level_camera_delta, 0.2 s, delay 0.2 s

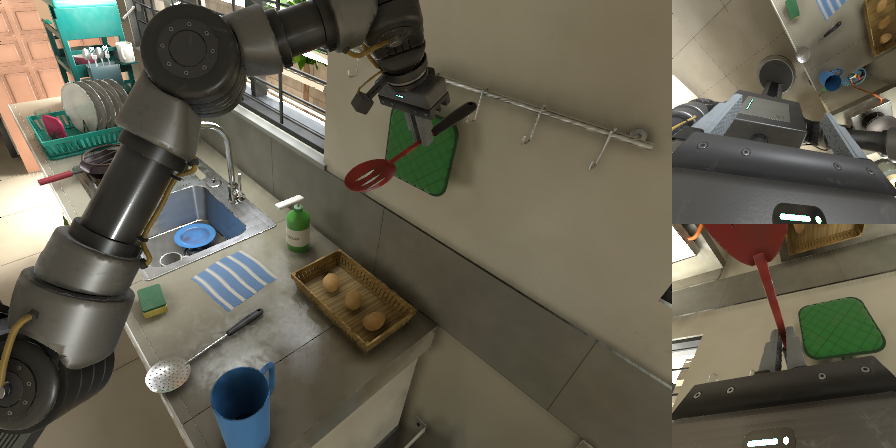R 169 285 654, 40 88 24, -63 8 77, 8. L -502 111 515, 0 100 0, 100 0 -7, 110. Camera 916, 3 60 80, 100 -5 0

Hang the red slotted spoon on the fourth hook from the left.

R501517502496501498498 L499500500
